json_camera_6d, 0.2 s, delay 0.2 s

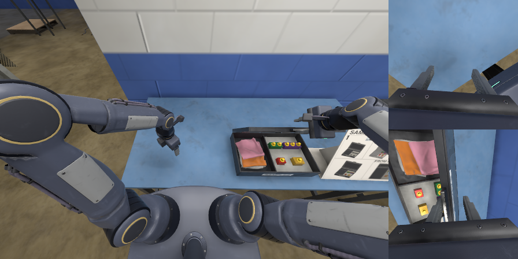R 445 -13 552, 1 12 99, 1 -99 12, 41. L -114 89 641, 1 58 81, 70 58 -42, 80. Base. Head 0 54. Camera 743, 0 -58 -81
{"right": {"position": [0.445, -0.013, 0.552], "rotation": [-1.000, -0.004, 0.008, 0.005, -0.993, 0.116], "gripper": 0.041}, "left": {"position": [-0.114, 0.089, 0.641], "rotation": [0.713, -0.572, 0.406, 0.702, 0.577, -0.418], "gripper": 0.080}, "base": [0.000, 0.000, 0.000], "head": [0.000, 0.949]}

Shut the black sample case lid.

{"right": {"position": [0.445, 0.025, 0.551], "rotation": [-1.000, -0.006, 0.006, 0.006, -0.998, 0.068], "gripper": 0.051}, "left": {"position": [-0.114, 0.089, 0.641], "rotation": [0.713, -0.573, 0.405, 0.702, 0.577, -0.418], "gripper": 0.080}, "base": [0.000, 0.000, 0.000], "head": [-0.002, 0.948]}
